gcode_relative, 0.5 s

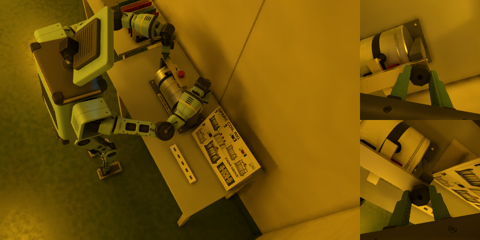R 569 -318 280, 0 0 -100, 73 -68 0, 31. L 568 67 280, 0 0 -100, 52 85 0, 31. Base. Camera -57 -943 1826, 28 34 -90, 87 -48 9

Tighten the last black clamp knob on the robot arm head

T1 G91 G1 X0.0 Y0.0 Z0.0 A0.0 B0.0 C-0.4 S44.5
T2 G91 G1 X0.0 Y0.0 Z0.0 A0.0 B0.0 C-0.4 S45.6
